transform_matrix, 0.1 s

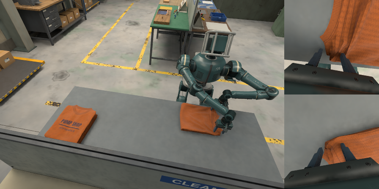R 504 132 836, 0 -2 -100, 0 -100 2, 58. L 269 140 834, -2 -10 -100, -1 -100 10, 58. Base. Camera 1303 -378 1906, -71 -12 -70, -19 98 3
right matrix: 1.000 0.003 0.004 0.504 0.003 -1.000 -0.024 0.132 0.004 0.024 -1.000 0.836; gripper: 0.058
left matrix: 1.000 -0.008 -0.017 0.269 -0.009 -0.995 -0.096 0.140 -0.017 0.096 -0.995 0.834; gripper: 0.058
base: 0.000 0.000 0.000

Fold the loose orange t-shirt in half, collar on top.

right matrix: 1.000 0.003 0.004 0.504 0.003 -1.000 0.011 0.138 0.004 -0.011 -1.000 0.836
left matrix: 1.000 -0.008 -0.017 0.269 -0.009 -0.998 -0.061 0.147 -0.017 0.061 -0.998 0.835
